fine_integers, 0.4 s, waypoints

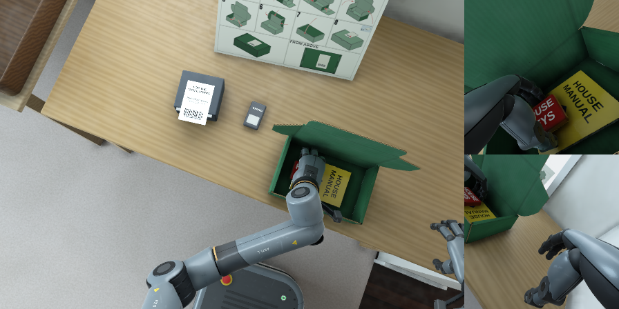R 471 -332 897, 14 4 -99, 96 25 14, 70, tips 17 4 123, 28 90 124, 6 90 125, -16 90 121. L 560 1 794, -1 0 -100, -100 3 1, 66, tips 16 -5 124, 27 -88 125, 6 -88 125, -16 -88 121. Base. Camera 381 167 1888, 15 5 -99, 30 -95 0
47126,-33243,89670,18684,24103,1723,6955,1710,399,12328,2750,8982,12435,560,9025,12470,-1648,9035,12122,56016,59,79358,21782,-22525,-27,6586,1649,-540,12383,2730,-8782,12502,560,-8771,12502,-1627,-8801,12107,0,0,0

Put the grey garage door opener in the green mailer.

47124,-33244,89668,18685,24103,1725,7007,1718,364,12327,2712,9006,12433,560,9059,12471,-1676,9051,12121,55780,407,81959,21782,-22526,-31,8375,1649,560,12383,2830,-9882,12502,560,-9871,12502,-1727,-9901,12107,3,0,2
